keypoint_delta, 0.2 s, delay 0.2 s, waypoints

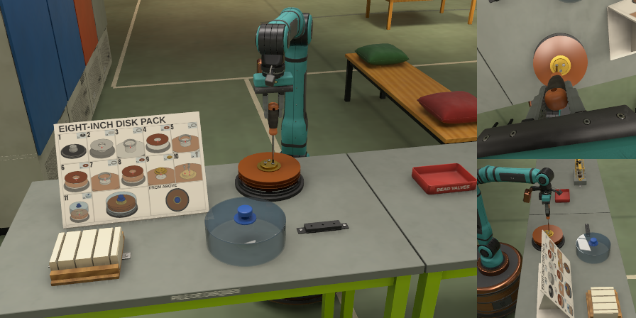R 85 566 1355, 0 100 1, -100 0 -7, 31. Base. Camera 814, -2 47 88, 100 3 0

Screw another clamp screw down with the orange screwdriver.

R500502500489501495508500505 B500499500
